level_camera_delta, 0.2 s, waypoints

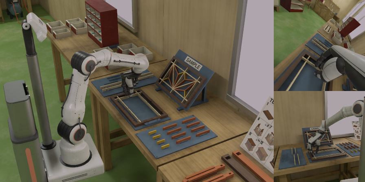R -73 1194 1968, 3 100 -4, -46 5 88, 11, tips 21 50 177, 34 82 178, 9 83 178, -14 57 94, -30 56 84. Base. Camera 1233, -1 51 86, 100 2 0

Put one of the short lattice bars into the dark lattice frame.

R497491503500500500501t500501499i500502501m501499500r500500500l500500500 B500500500
